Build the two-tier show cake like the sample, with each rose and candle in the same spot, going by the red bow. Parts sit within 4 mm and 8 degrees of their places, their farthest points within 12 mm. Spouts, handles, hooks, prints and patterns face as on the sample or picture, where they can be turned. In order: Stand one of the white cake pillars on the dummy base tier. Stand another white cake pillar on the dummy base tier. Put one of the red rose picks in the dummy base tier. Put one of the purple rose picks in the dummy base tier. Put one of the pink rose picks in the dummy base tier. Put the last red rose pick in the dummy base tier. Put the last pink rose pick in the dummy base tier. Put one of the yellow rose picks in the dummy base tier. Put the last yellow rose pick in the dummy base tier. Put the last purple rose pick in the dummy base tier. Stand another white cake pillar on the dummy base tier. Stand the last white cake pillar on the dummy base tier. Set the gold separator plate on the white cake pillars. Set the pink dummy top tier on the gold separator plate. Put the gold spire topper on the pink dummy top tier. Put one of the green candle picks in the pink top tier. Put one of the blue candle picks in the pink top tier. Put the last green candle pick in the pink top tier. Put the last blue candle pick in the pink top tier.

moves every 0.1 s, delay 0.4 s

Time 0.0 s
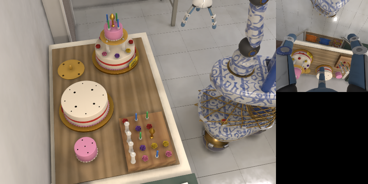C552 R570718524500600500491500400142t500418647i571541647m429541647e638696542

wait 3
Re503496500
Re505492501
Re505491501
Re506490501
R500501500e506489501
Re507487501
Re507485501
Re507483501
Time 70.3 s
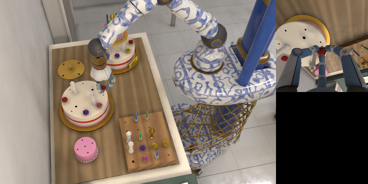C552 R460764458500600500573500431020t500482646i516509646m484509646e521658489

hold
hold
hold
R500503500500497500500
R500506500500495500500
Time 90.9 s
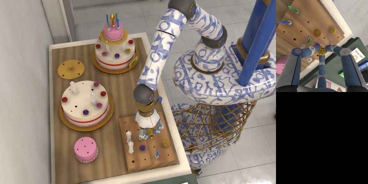C552 R511763401512599499540494409021t500482646i516509646m484509646e537654461

R470499513500531500500
R471499512500531501500
R471500512500531501500
R471500512500530500500
R472499512500530500500
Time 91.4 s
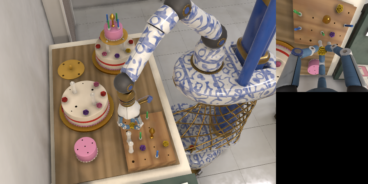C552 R495762407510599493489494401021t500482646i516509646m484509646e533655464

R472499512500531500500
R473499511500531501500
R472500511500531501500
R472499511500531500500
R472499512500531500500
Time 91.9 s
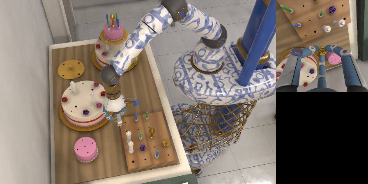C552 R477762414504599488432494427021t500482646i516509646m484509646e531657464

R472499512500530500500e495511491
R471499512501530500500m514490492e493514490
R470499511501531501500
R469500512500531501500
R468500513500531501500
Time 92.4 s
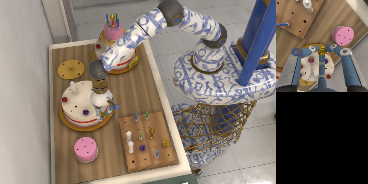C552 R461761420497599488403494477021t500482646i516509646m484509646e527661462

R466500514500531500500
R464500515500531500500
R463500515500530501500
R466504514500526501500
R471509512500521501500
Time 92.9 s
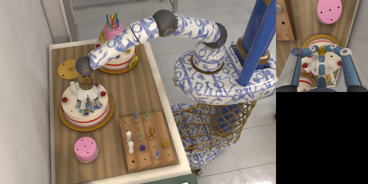C552 R447761425492599492404494528021t500481646i516509646m484509646e522671458

R482512507500513501500
R491512503
R497509500500501500500
R499507500
hold
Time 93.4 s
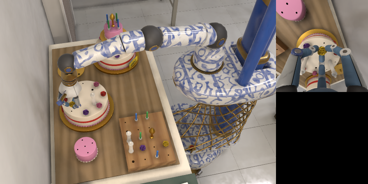C552 R427763433489599498434494575021t500481646i516509646m484509646e510691460

R500500500
hold
hold
hold
R500503501499505499500
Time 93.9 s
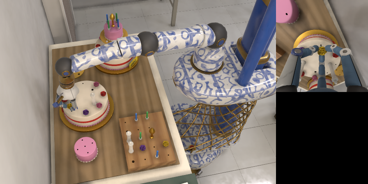C552 R425768434489599499438494578021t500481646i516509646m484509646e508697461

R500506501498509498500
R499508501498507498500
R500509500
R500510500500500500500
R500511500
R500513500
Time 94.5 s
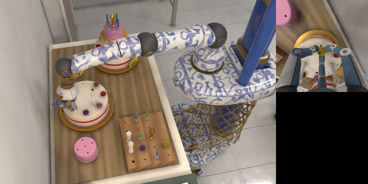C552 R424769434490600498443496582021t500481646i516509646m484509646e507699462

R500513500
R500510500
hold
hold
hold
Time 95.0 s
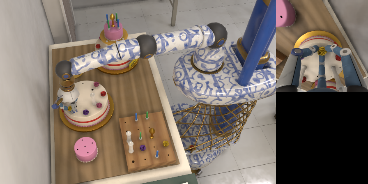C552 R424774434491600498445497583021t500482646i516509646m484508646e506702462

R500501500t500506498i493496497m507495497
R500499500t500501500i499500500m501500500
Rt500499500i501500500m499500500
Rt500499500i501501500m499501500
Rt500498499i501501499m499501499
Rt500498499i502501499m498501499
Rt500496500i503502500m497502500
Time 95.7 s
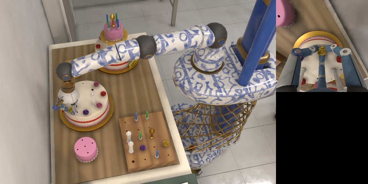C552 R424775434491600498445497583022t500481646i517509646m483509646e506703462

Rt500497500m497502500
R500495500t500498501i502501501m497502501
R500486500t500499501i502501501
R507476497500499500500t500499501
R521469492500498499500t500499500
R537470487501496498500
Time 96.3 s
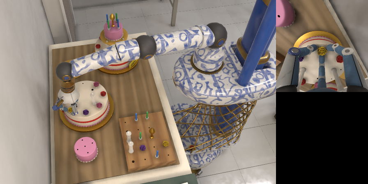C552 R424775434491600498445497583031t500476646i520512646m480511646e506703462

R550479483501495497500
R557490481501495497500
R559496480501494497500
R560499480501494496500
R560501480501494496500
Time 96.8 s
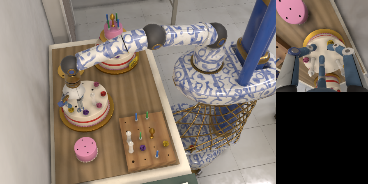C552 R435762430492600498441497581035t500474647i522513647m478512647e513685458

R559501480501493496500
R559500480502493496500
R559500480502494496500
R559501480501494496500
R559501480501493496500
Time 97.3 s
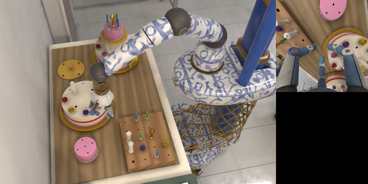C552 R467761421497600498433499574035t500474647i522513647m478512647e533663452

R558500481502494496500
R558500480502495497500e528491495
R558502480501495497500e527492495
R553504483501495497500e522495496
R544506486501496497500
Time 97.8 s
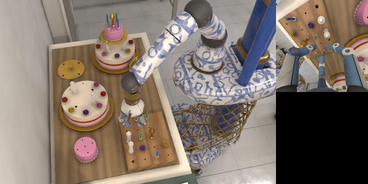C552 R499761411503600501424502565035t500474647i522513647m478512647e550652450

R533508489
R520510492500499499500
R510510497
R503508499
R501504500
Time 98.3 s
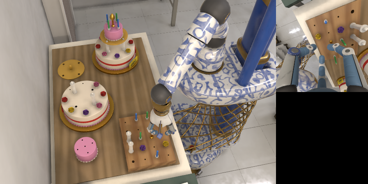C552 R527763402507600503419504559035t500474647i522513647m478512647e563649448

hold
hold
hold
hold
R500500500
